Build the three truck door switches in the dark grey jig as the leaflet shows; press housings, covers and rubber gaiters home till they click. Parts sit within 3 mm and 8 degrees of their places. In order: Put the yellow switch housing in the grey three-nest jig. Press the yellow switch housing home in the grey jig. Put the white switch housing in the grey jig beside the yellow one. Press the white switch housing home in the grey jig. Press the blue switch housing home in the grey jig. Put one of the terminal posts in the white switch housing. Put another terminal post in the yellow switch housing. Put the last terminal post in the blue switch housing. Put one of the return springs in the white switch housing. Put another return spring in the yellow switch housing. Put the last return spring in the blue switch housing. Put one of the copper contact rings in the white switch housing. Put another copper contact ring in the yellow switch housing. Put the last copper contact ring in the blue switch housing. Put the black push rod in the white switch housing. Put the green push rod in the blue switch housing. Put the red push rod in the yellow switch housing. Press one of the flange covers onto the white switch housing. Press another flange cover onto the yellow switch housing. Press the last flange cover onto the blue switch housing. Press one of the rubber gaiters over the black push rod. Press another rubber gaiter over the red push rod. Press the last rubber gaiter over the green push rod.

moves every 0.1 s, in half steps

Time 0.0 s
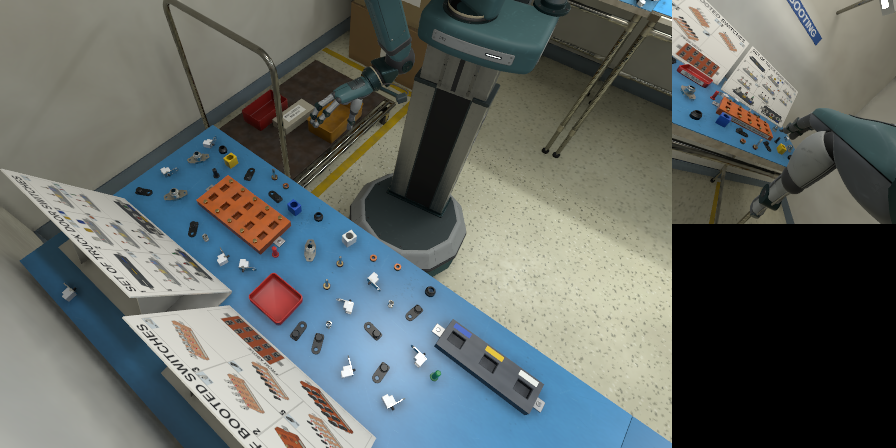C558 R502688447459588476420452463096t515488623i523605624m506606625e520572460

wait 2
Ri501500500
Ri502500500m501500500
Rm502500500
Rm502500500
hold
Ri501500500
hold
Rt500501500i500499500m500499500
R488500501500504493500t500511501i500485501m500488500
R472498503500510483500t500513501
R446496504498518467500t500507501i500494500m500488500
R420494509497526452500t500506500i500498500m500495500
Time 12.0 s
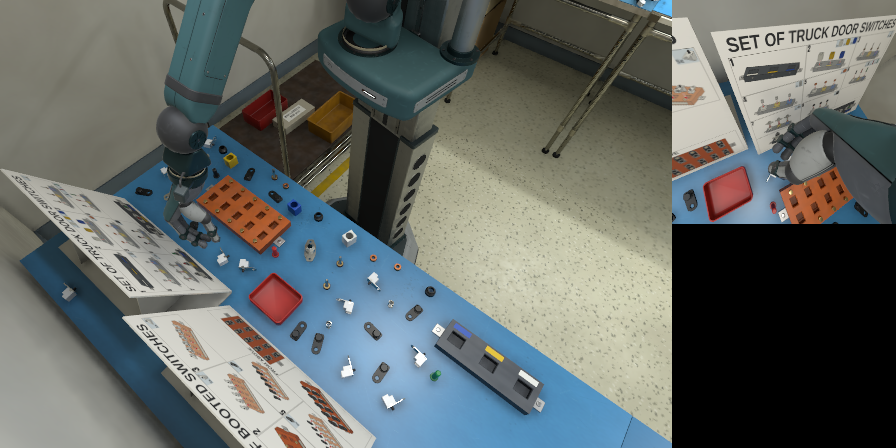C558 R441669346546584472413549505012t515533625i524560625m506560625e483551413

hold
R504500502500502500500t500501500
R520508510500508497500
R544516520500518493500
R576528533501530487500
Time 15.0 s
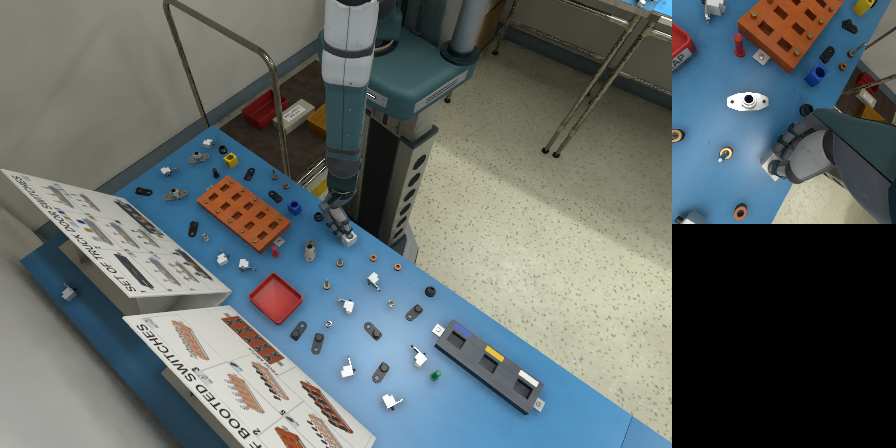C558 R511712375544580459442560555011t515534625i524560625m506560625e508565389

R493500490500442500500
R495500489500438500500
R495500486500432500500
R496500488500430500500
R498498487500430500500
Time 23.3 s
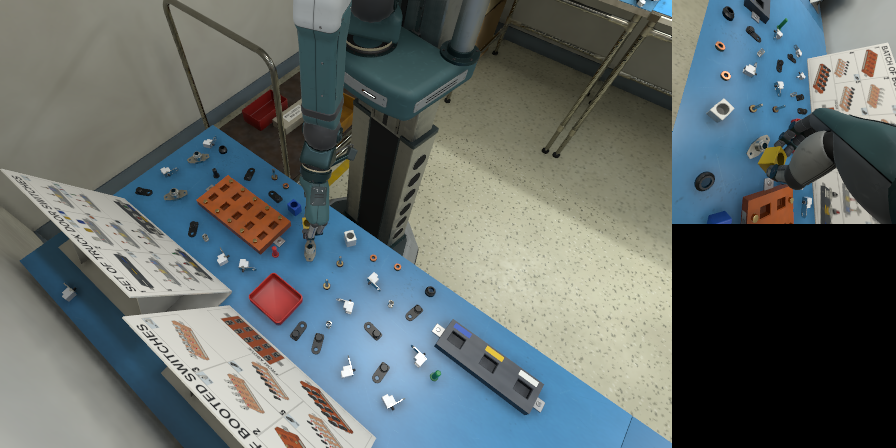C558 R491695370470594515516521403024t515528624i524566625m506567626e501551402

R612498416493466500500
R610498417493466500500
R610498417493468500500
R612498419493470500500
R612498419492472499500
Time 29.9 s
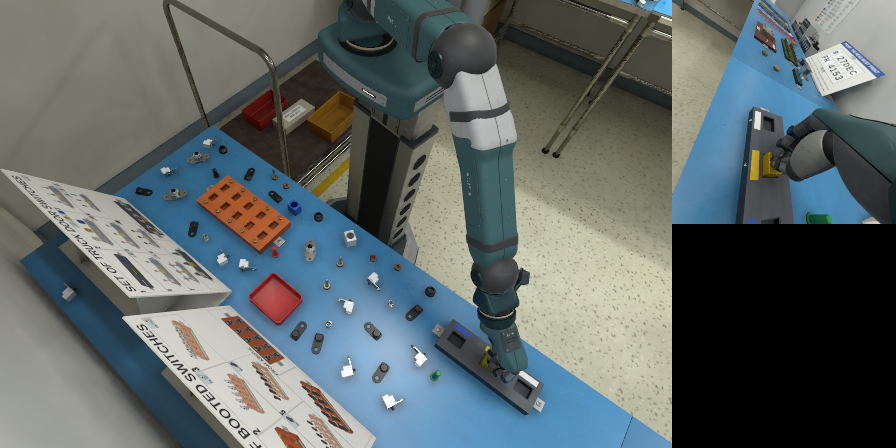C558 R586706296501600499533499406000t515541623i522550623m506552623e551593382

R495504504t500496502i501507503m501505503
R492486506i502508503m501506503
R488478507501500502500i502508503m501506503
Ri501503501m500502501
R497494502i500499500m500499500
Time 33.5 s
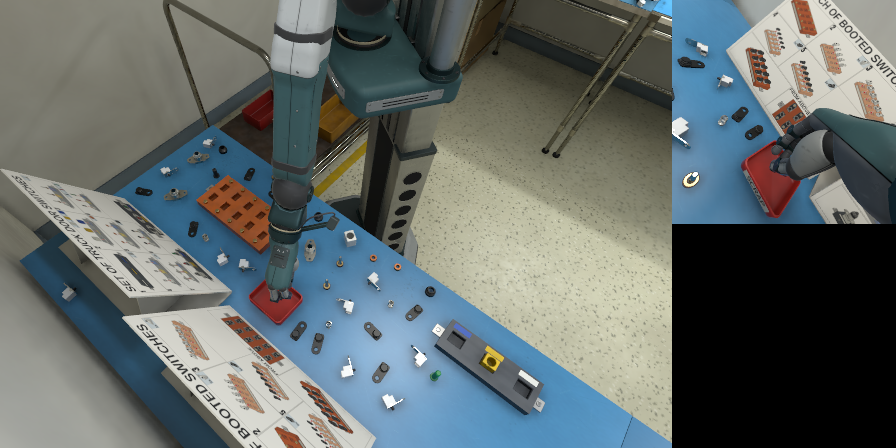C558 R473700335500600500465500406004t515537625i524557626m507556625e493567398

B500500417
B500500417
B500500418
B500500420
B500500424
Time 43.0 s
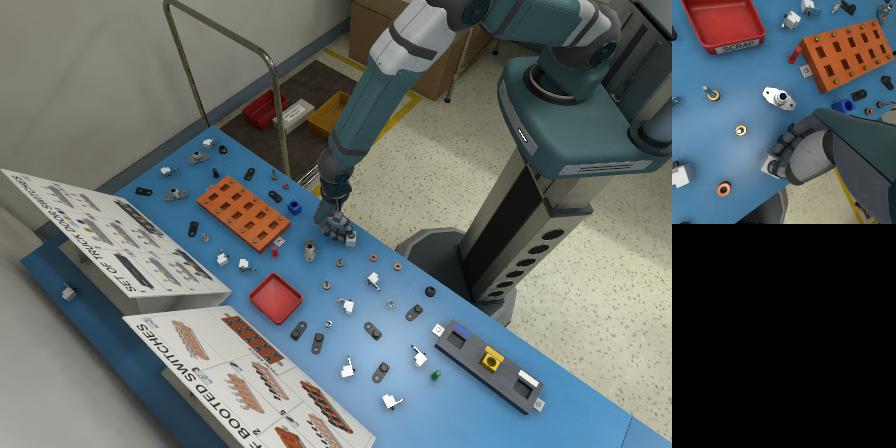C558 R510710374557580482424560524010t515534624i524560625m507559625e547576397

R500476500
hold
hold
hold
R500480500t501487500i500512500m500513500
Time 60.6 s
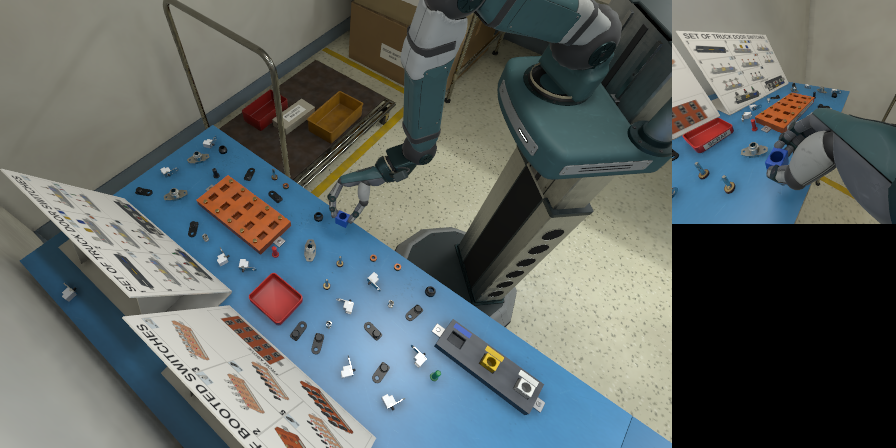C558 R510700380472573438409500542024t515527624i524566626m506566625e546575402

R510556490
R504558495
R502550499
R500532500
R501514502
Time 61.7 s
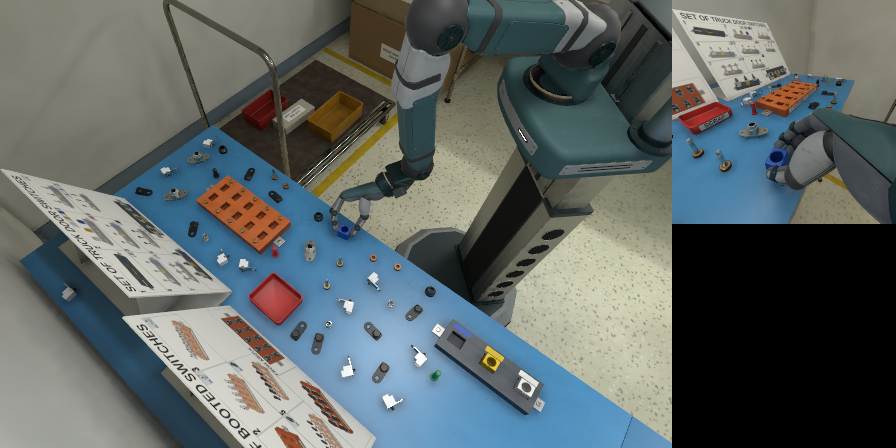C558 R511712379472573438409500541026t515525625i524567626m506567625e542588399

Rt500496500i500504500m500504500
Rt500495500i500506500m500506500
Rm500506500
Rt501498500i500502500m500502500
Rt501500500
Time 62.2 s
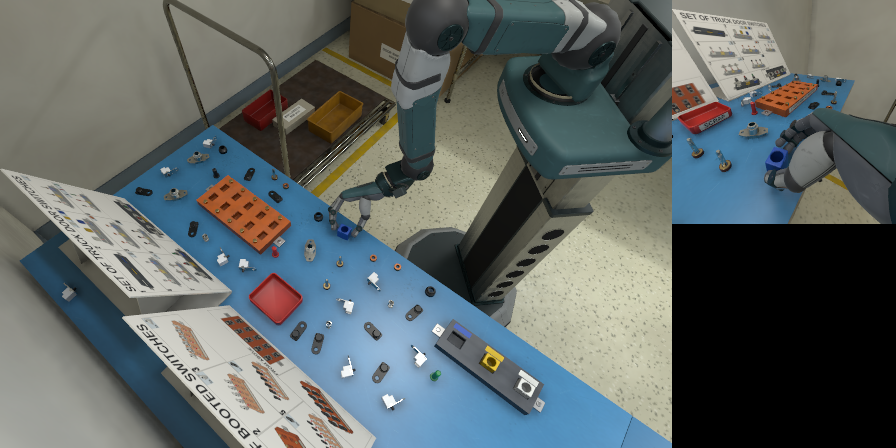C558 R511712379472573438409500541037t515521625i524573626m506573625e542588399

R500490500i500499499
R500472500t500501500
R499456498502498499500
R499448498506496498500
R498452497516488495500
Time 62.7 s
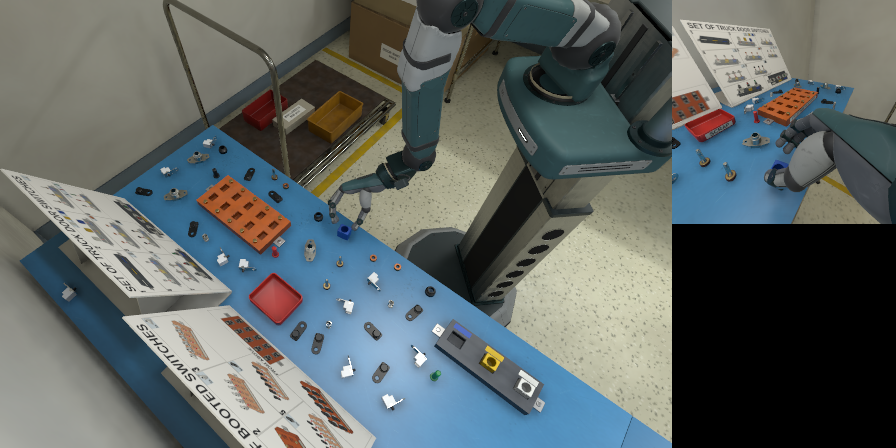C558 R510703379474576440408500539035t515521625i524572625m506572625e545579400

R495464494535474490500
R492476489549460482500
R489484485558448478500
R491488484558440475500
R492490486556434474500
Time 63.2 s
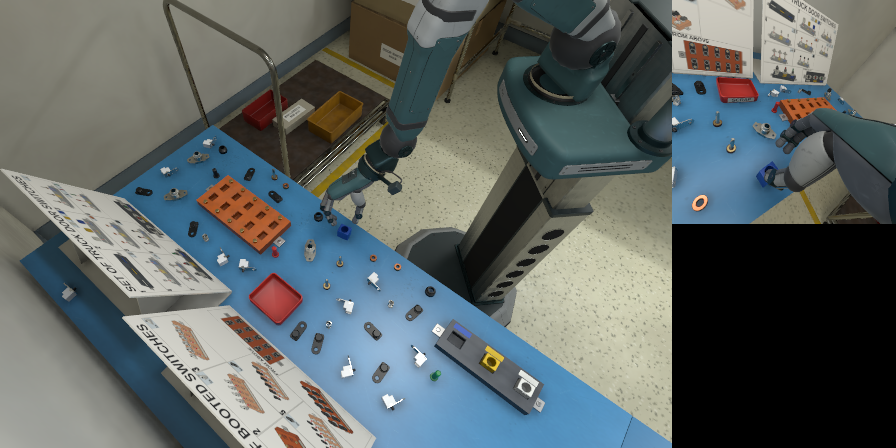C558 R509698377508597478400508497035t515522625i524572625m506572625e554562401

R492492486552430472500
R492494486548428470500
R495494486542424469500
R498496487536424469500
R498498487531426468500
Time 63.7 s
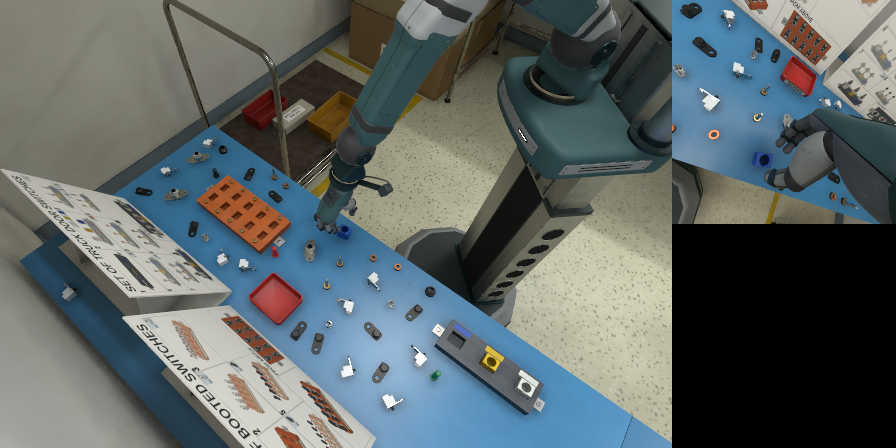C558 R509697376530590532429543445035t515522625i524572625m506572625e555562397

R499504488524430468500
R499512491517442473500
R501522494510462483500
R502522499504482492500
R501512502502494496500
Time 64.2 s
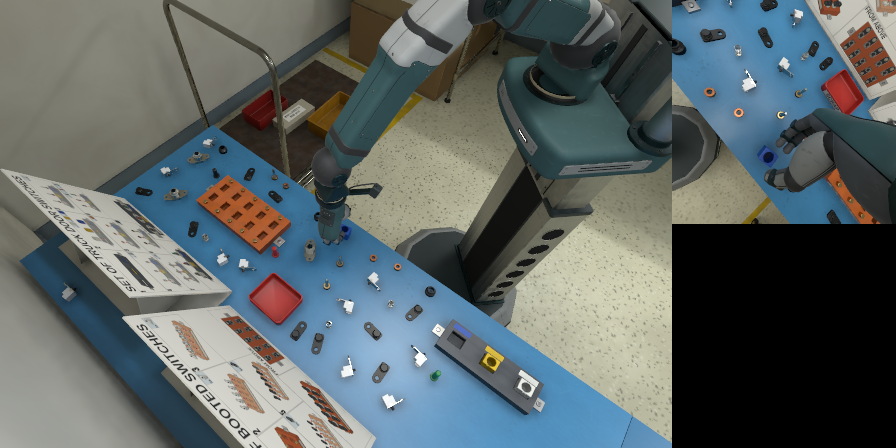C558 R508700375529580553462560430035t515522625i524572625m506572625e551571392

hold
hold
R500504500t500507500i500495500m500494500
R500508500t500512500i500489500m500488500
R500510500500498500500i500489500m500489500
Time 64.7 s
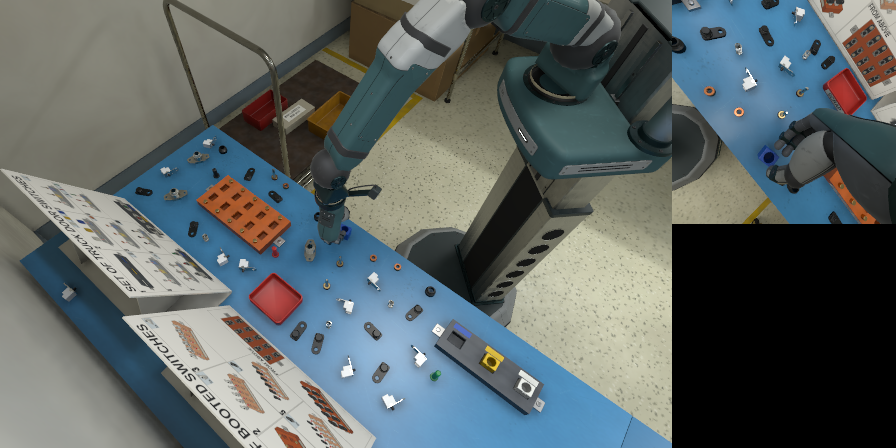C558 R508701375529580553462560430020t515529625i524565625m506564625e551573392

R500510500t501511497i499495499m500495498
R502510499t500503500i500497500m500498500
R502510499t501511497i499495499m500494498
R500510500498498501500t502522491i498488496m499488495
R499508498t500503499i500498500m500498500
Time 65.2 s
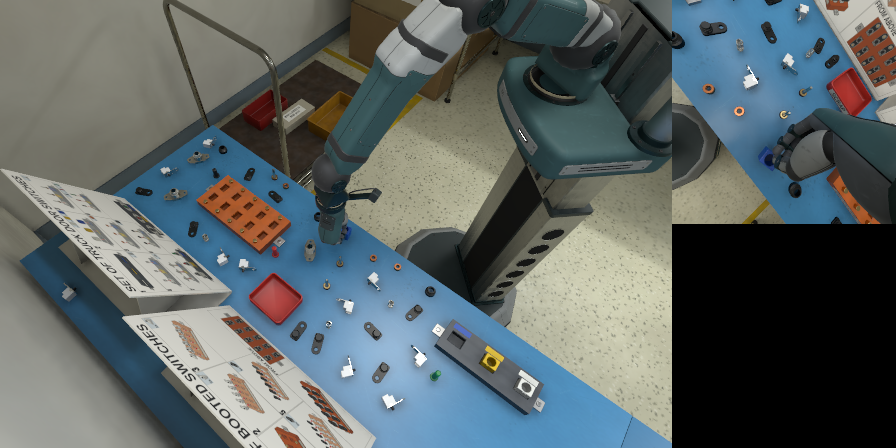C558 R508704375528580553463560429000t516546620i523555623m506553622e550574392

R500508500t499489504i501504502m500505503
R500510500t499488504
R500510500500498500500
R502510499
R502510499
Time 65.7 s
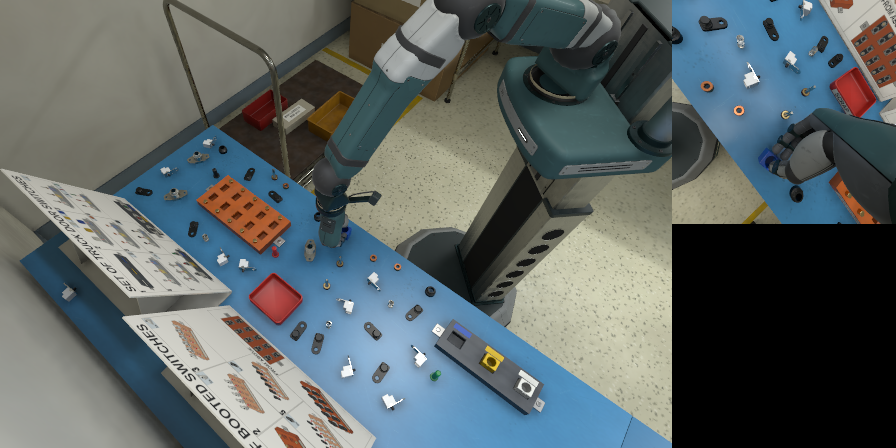C558 R509707375527580554464560429010t515534624i524559626m506560626e549576391

R500510500
R500510500500498500500
R500514500
R501520502
R502522503500504500500
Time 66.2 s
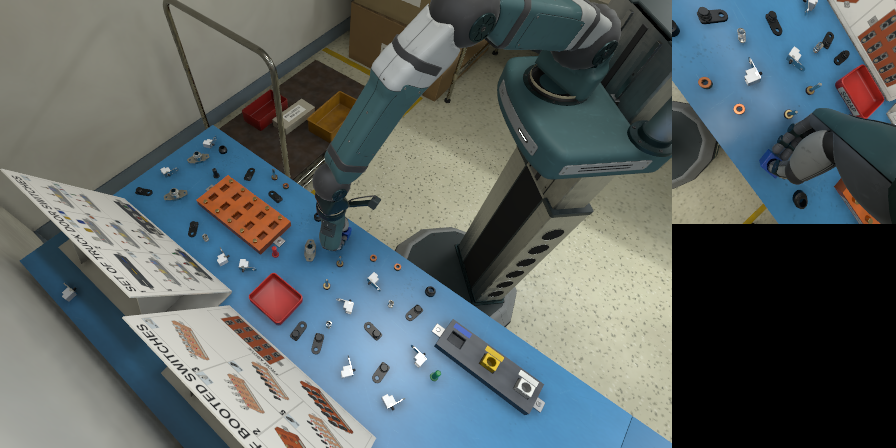C558 R509711375527580554464560429010t515534624i524559626m506560626e548579391

R496514505500522500500
R492506506500542500500
R491502509500556500500
R491500509500566500500
R491498511500572500500
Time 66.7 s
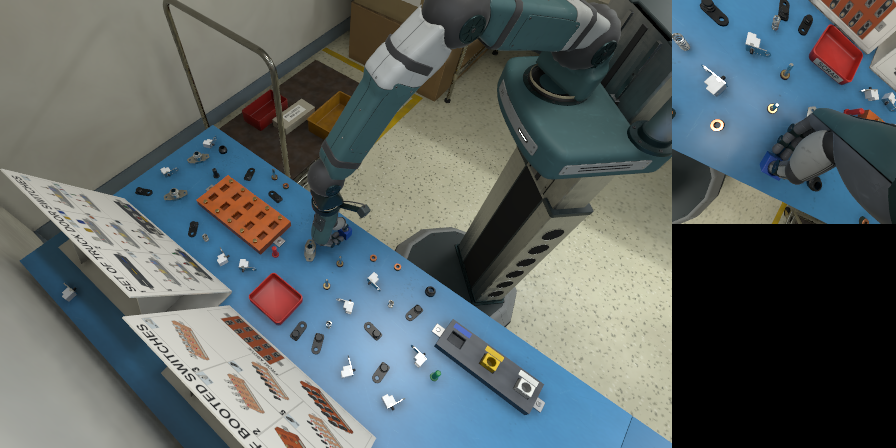C558 R508712376549580536436561453010t515534624i524559626m506560626e546581393

R492498513500574500500
R495500514500572500500
R497500512500570500500
R498500511500562500500
R500500510500550500500
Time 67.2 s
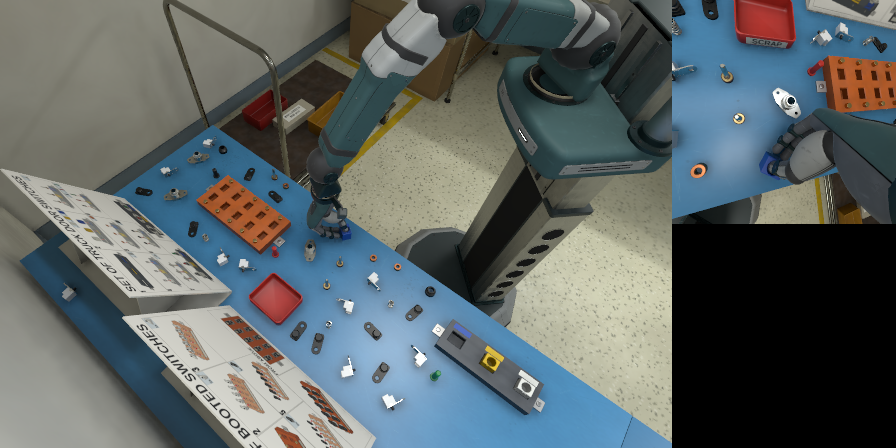C558 R507712378561580501420561499010t515534624i524559626m506560626e545580398

R500496507500530500500
R500490503
R500476500
R502468499
R502476499
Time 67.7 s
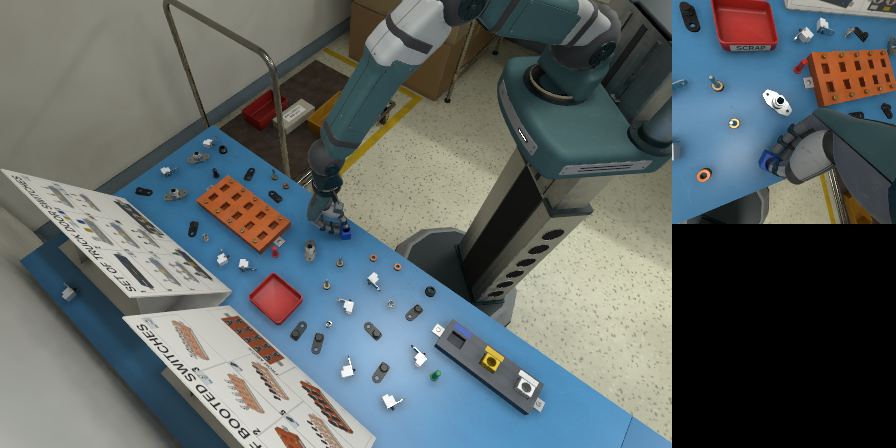C558 R507707378560580496420560506010t515534624i524559626m506560626e546576399

R500490500
R500500500500500500500
hold
R500496500t500494500i500506500m500505500
R500480500t500486500i500514500m500514500
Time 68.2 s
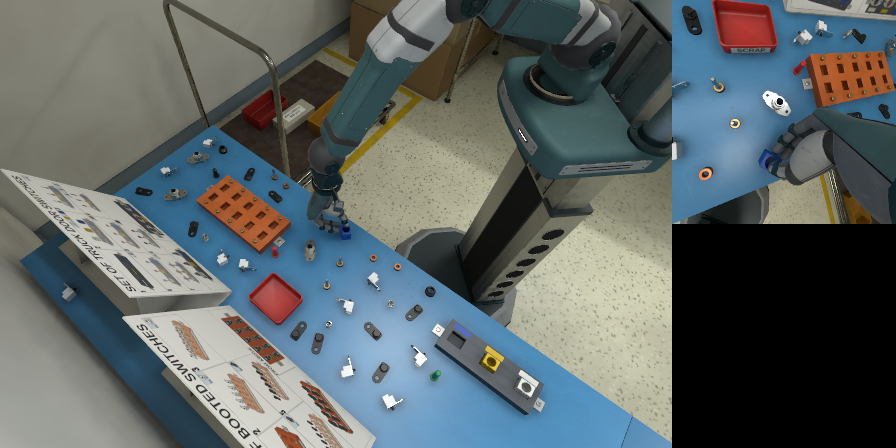C558 R507706378560580496420560506016t515531624i524563626m506563626e547575399

R500464500500500503500
R504460502497498512500
R510466503492494526500
R517480503485490548500
R521494502481486566500
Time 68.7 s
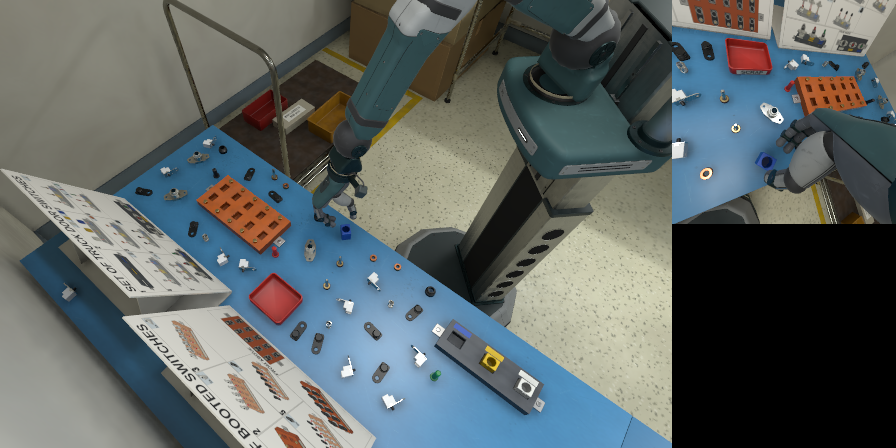C558 R508699378537592491407537497038t515520624i524573626m506574626e553563401

R524504502482486567500
R521512502485488561500
R513530501491494539500
R507546500496498518500
R502552499
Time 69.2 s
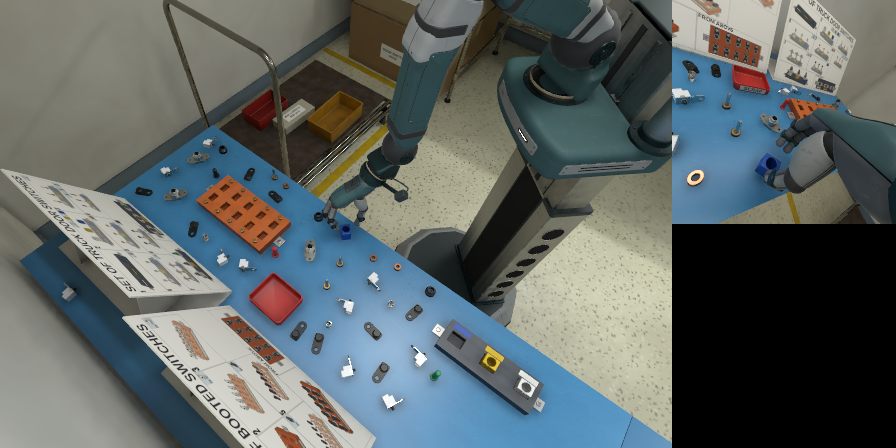C558 R511706379502599483401500488038t515520624i524573626m506574626e551566399

R499544498
R500526500500500500500
hold
hold
hold
Rt500506500i500494500m500494500
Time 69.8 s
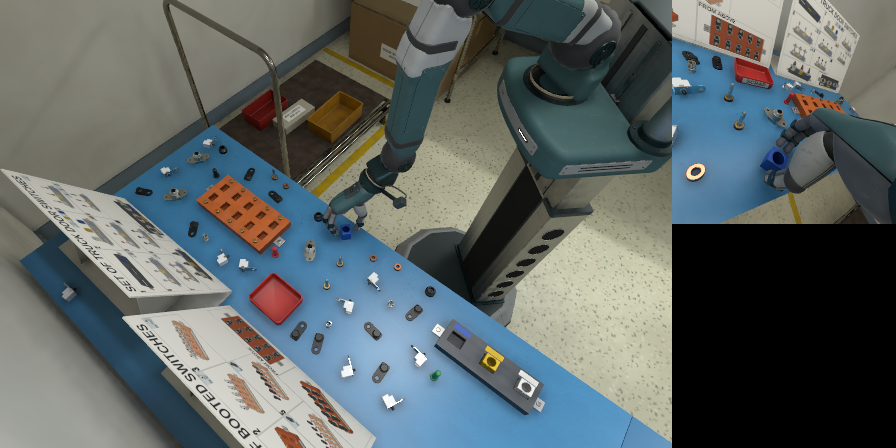C558 R511711379502599483401500488038t515520624i524573626m506574626e549572398

hold
Ri500494500m500494500
Rt500504500i500494500m500494500
Rt500504500i500494500m500494500
Rt500504500i500494500m500494500
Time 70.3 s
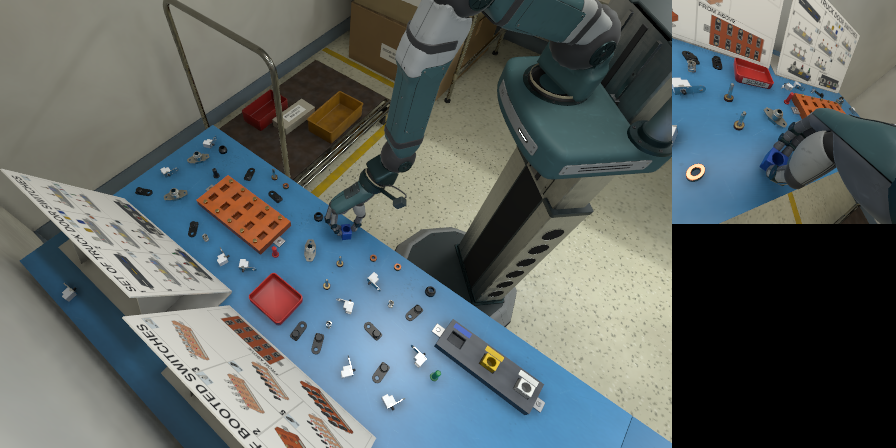C558 R511711379502599483401500488021t515527625i524563626m506564626e549572398

Rt500501500i500498500m500499500
Rt501513497i499494498m500494497
Rt502525491i498488495m500489494
Rt504533486i497484493m499485492
R500490500
R500472500t503532487i497483494m499484493
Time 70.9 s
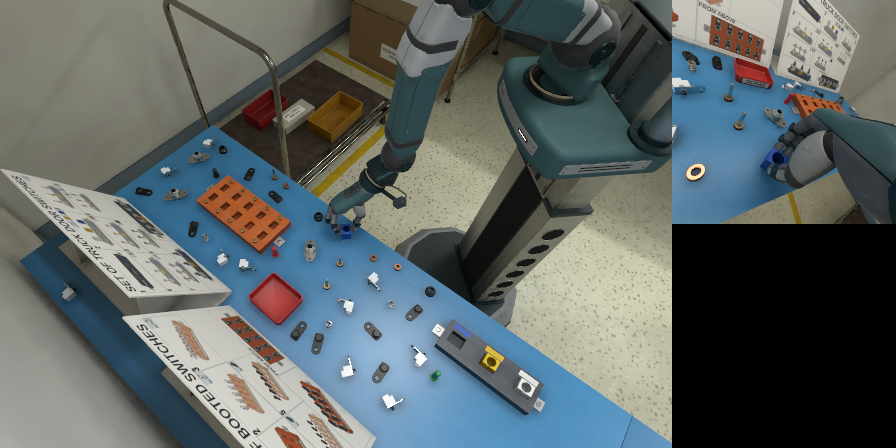C558 R511710379502599483401500488018t516530624i523563625m506563625e549571398

R500456500i498482494
R500446500
R511448487500496500500
R526454468500490500500
R548466443500482500500
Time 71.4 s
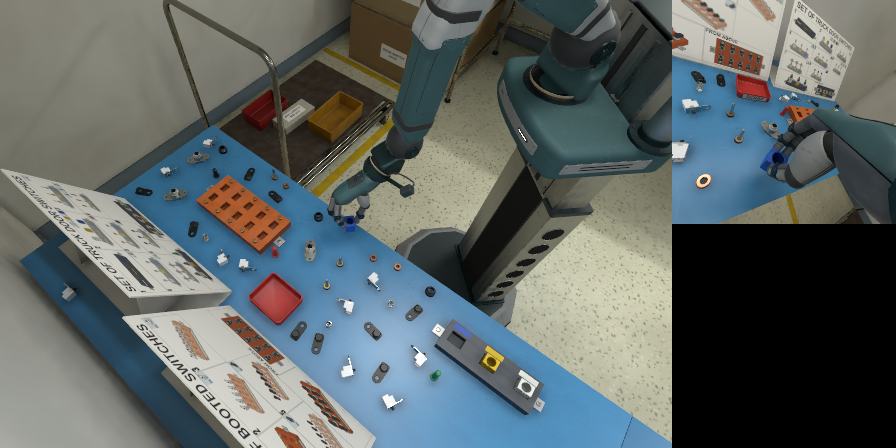C558 R513697376503599483401500485018t515530624i524562626m506563625e556560399

R567480419500476500500
R578490403500472500500
R582494398500468500500
R585496399500468500500
R586496398499468498500
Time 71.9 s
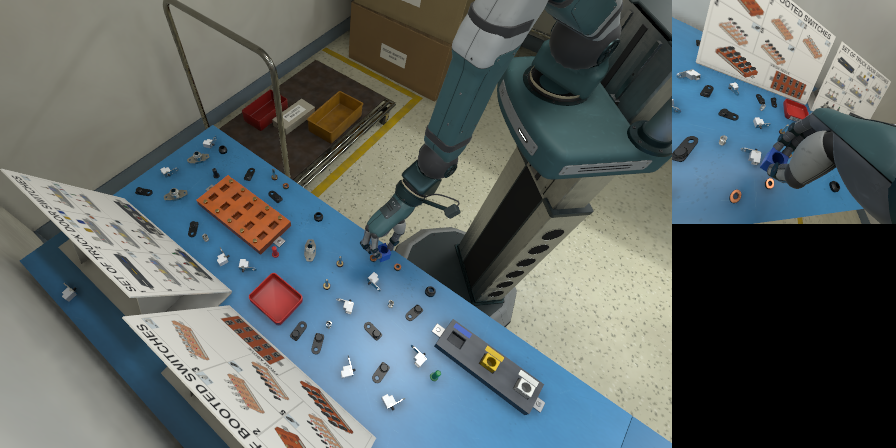C558 R533694352507599485409500459018t515530624i524562626m506563625e567556385

R587496395499468498500
R587496395499468498500
R587496395499468498500
R588496396499468498500
R585498399498470501500
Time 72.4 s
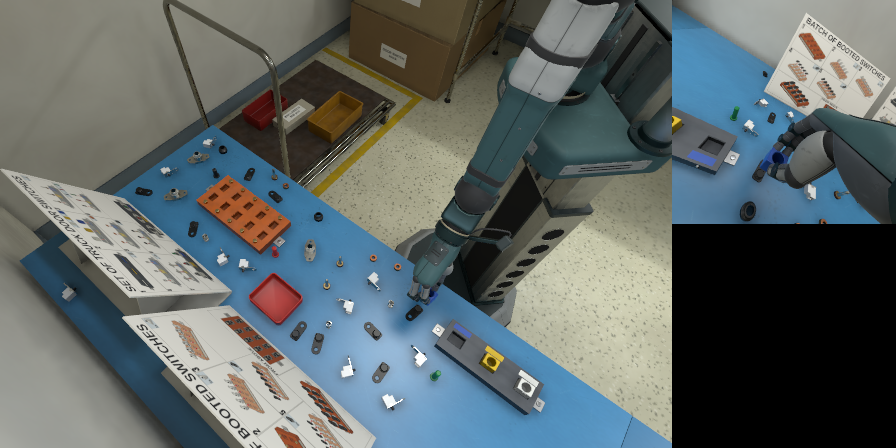C558 R555693326511599488424501435018t515530624i524562626m506563625e581556371

R583504403497472500500
R568516423499478498500
R543528451499488498500
R521526475499494498500
hold
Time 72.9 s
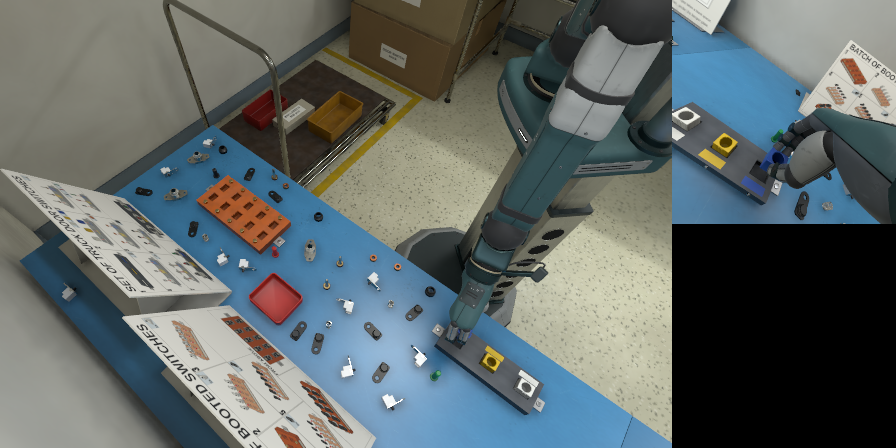C558 R569697310513599489436500423018t515530624i524562626m506563625e589561361

R504502499
hold
hold
hold
R498514501t505535484i497481492m499483492
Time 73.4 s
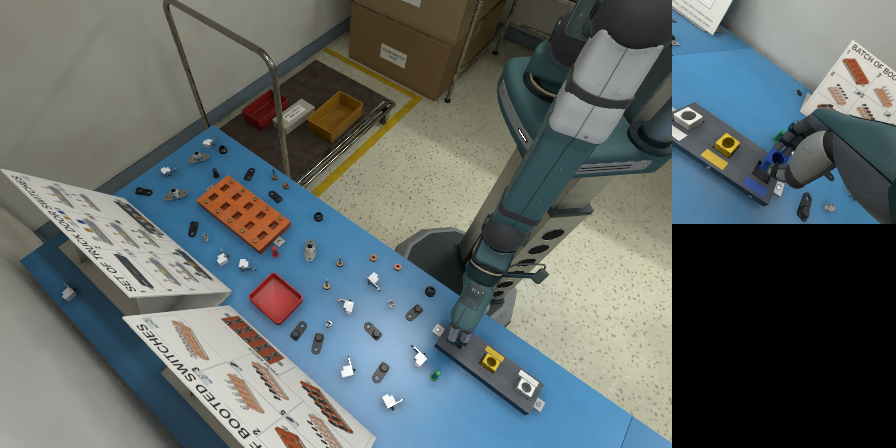C558 R570698309513598489436500423018t515530624i524562626m506563625e589562361

R498528501497502500500t505537483m499482492
R497536500i496480492
R499534498m498481491
R500530500
R501526502
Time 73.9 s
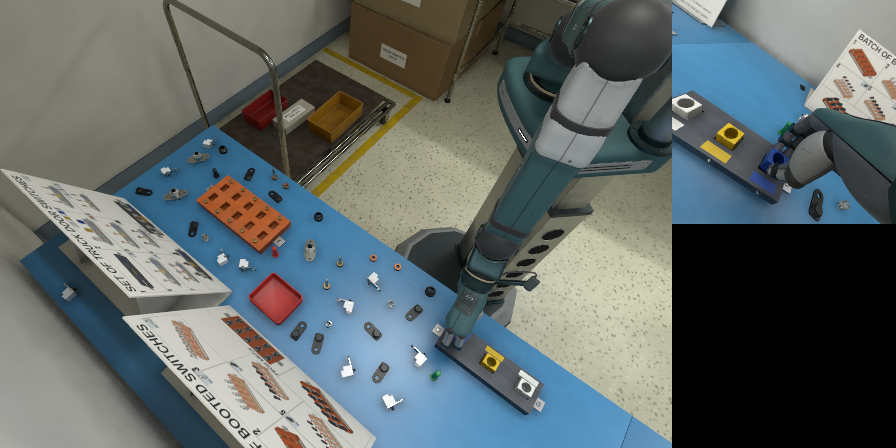C558 R570706309513598488435500424017t515529624i523562625m504561625e587569357

R498524501
R497528500
R498520501t505538482m501483492
R498524501
R498524501
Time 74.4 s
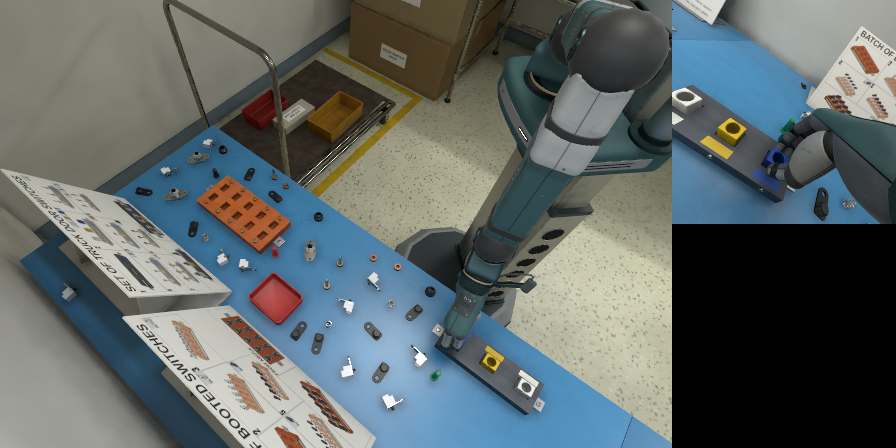C558 R570709309513598487435499424017t516529624i523561625m506561625e586572355

hold
hold
R500514500
R500504500
R500500500502500499500
R500498500m499483491
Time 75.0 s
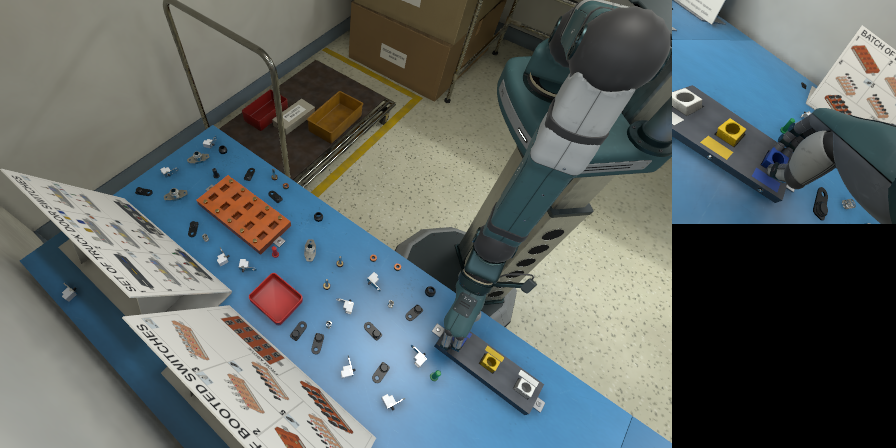C558 R570709309514598488435500424017t516529624i523561625m506561625e586572356

R498498501
hold
R500498500
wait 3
Rt502520494i499490497m500491496
Rt501500500i500499500m500499500
Rt500498500i500502500m500502500
Rt500496500i499504500m500504500
Rt500496499i500506499m500506499
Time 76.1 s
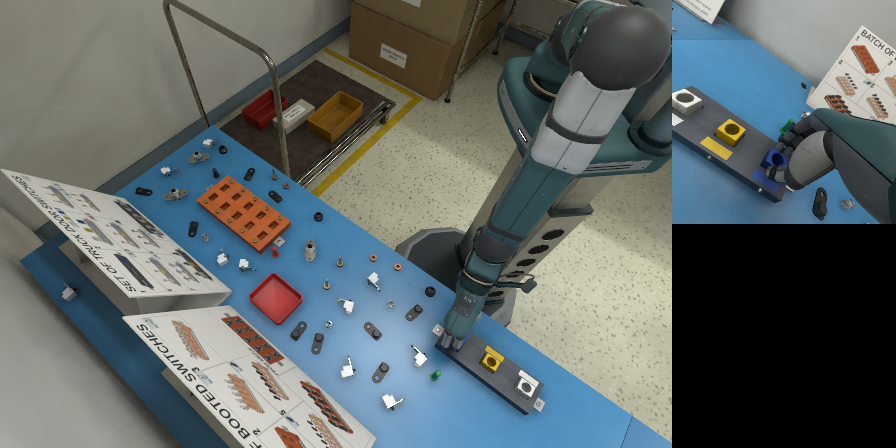C558 R570709309514598488435500424023t516526624i523564626m506564625e586571356

Rt499497500m500506500
Rt499499500m500503500
Rt499501500
hold
Rt500501500
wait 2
R500482500t500504500i500497500m500495500
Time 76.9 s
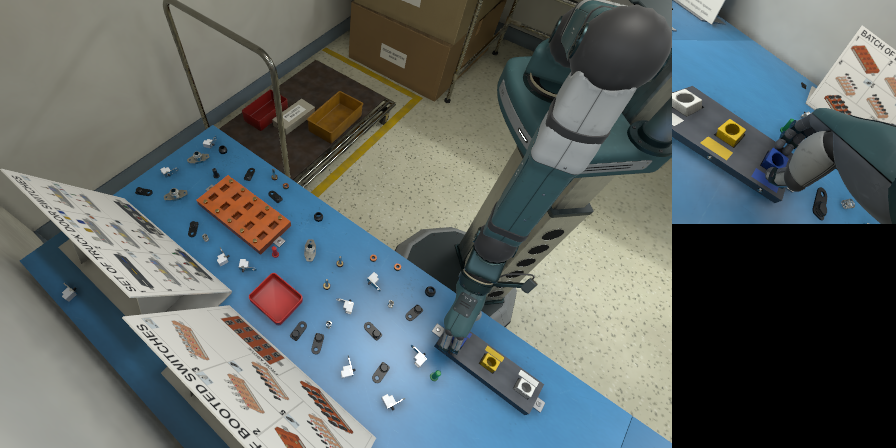C558 R570709309514598488435500424030t515524624i524569625m506569625e586571356

R497462502
R479454513501504502500t500504500i500497500m500495500
R455458523500508503500t500504500i500497500m500498500
R423474537502512506500t500503499i500499500m500498499
R397486548503514508500t501514496i499494498m500493497
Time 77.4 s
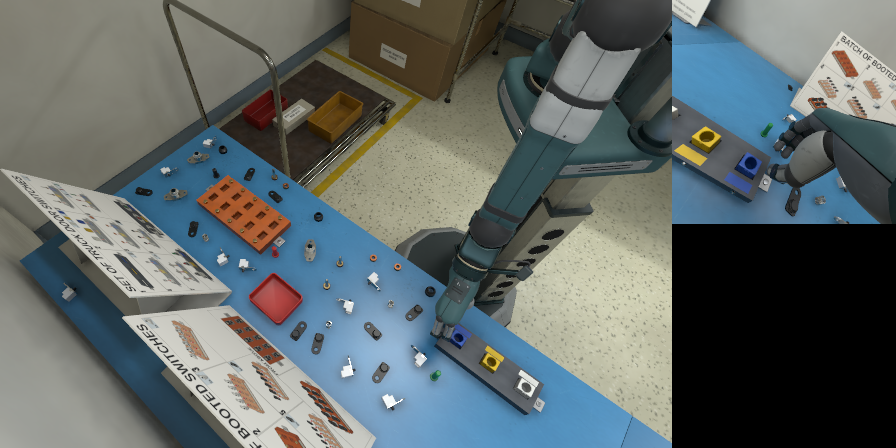C558 R560699314511599488431499427019t515530624i524565625m506563625e583563363

R382494556504516509500t500504499i500499500m500498499
R382496559504518509500t501511497i499495499m500495499
R382498559504516509500t499493502i501501501m500504502
R380496560504516509500t500501500i500499500m500500501
R379496561506514508500t499492502i501502501m500504501
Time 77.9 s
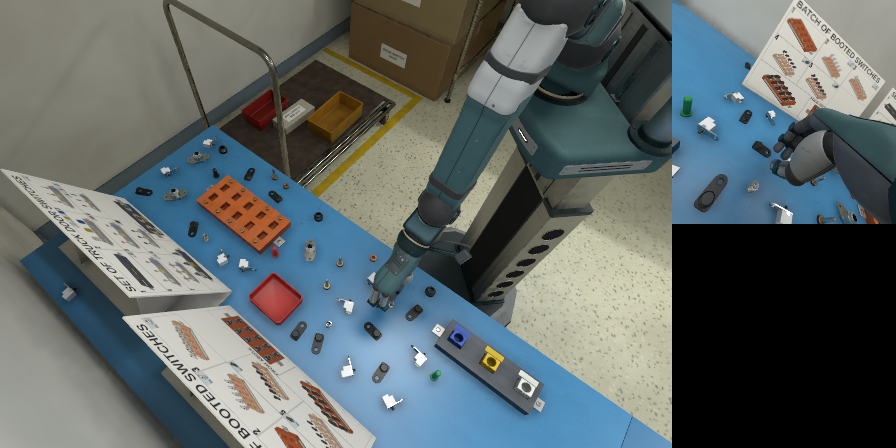C558 R529698328501600490421495438010t515536623i523562624m507561625e569564374

R380498560506514508500t500495502
R385502556506512508500
R397508553506510508500
R429520539504506505500
R461528521502504503500
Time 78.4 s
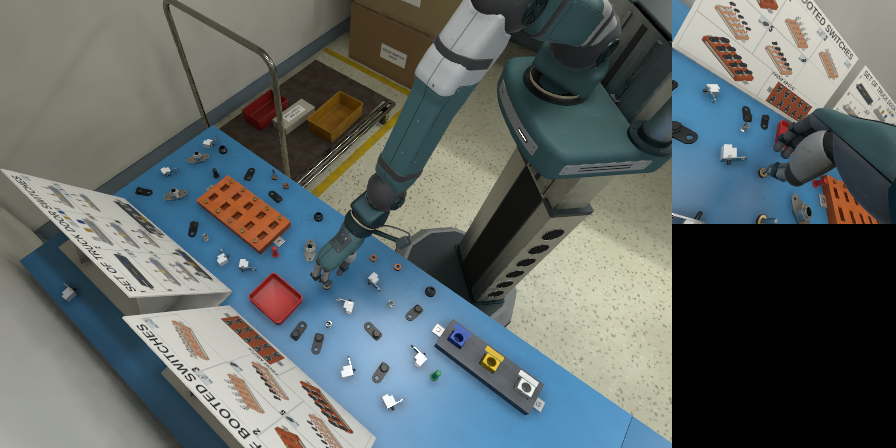C558 R502700341495600496416494446017t515531625i524563625m507563625e558569383

R484520509
R496508505
R500500503
hold
R500502500
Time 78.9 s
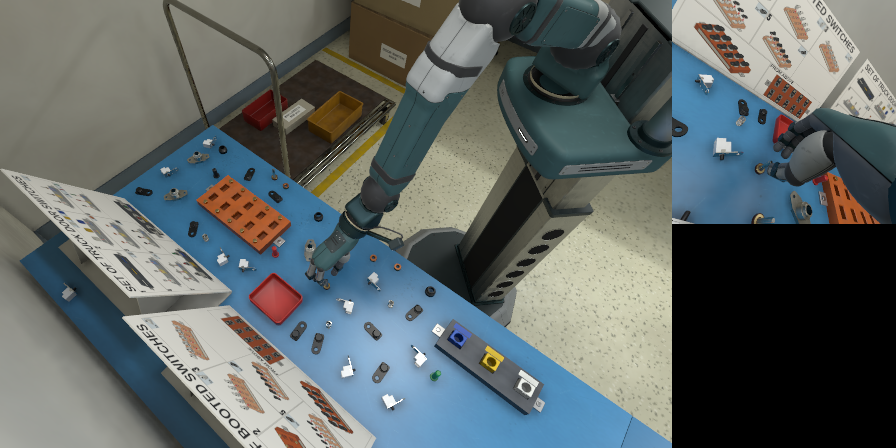C558 R500702343494600496416493447017t515531625i524563625m507563625e556572383

R499512498
R497522500
R498528501
R501526502
R501516502
